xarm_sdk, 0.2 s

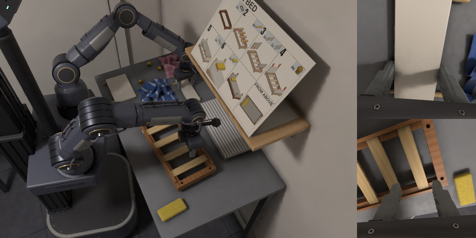R 500 -240 952, 0 0 -100, 9 -100 0, 44. L 586 224 774, 0 0 -100, -97 -23 0, 59. Base. Camera 320 -866 2019, 12 58 -81, 98 -20 1
right.set_servo_cartesian([499.7, -240.0, 952.2, -179.7, 0.2, 5.0])
right.set_gripper_position(340)
left.set_servo_cartesian([586.2, 224.3, 774.4, 179.9, 0.1, -77.0])
left.set_gripper_position(458)
base.move(0.0, 0.0, 0.0)

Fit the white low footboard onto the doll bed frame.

left.set_servo_cartesian([583.7, 223.0, 795.6, 180.0, 0.1, -77.0])
left.set_gripper_position(401)
base.move(-0.1, 0.1, 0.0)
